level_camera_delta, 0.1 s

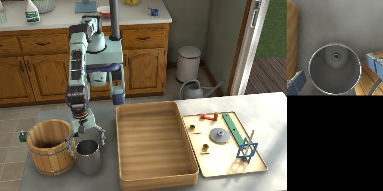R -244 959 867, 5 99 -9, -89 0 -45, 126. Base. Camera 1092, 0 61 79, 100 0 0

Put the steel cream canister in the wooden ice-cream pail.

R500506500500500500500 B500500500
